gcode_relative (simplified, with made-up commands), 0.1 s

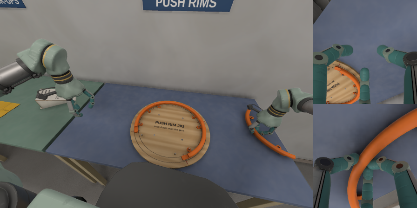R 599 -410 18, 0 0 -100, 36 -93 0, 12, tips 0 -18 145, 5 10 141, -5 10 142. L 382 440 188, -1 0 -100, 14 99 0, 48, tips 0 32 147, 28 -16 147, -27 -16 147. Base. Camera 106 22 570, 70 18 -69, 25 -97 0

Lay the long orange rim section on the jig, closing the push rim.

T1 G91 G1 X-4.2 Y7.2 Z14.1 A-0.5 B0.0 C1.0 S14.6
T2 G91 G1 X0.0 Y0.0 Z0.0 A0.0 B0.0 C0.0 S48.0
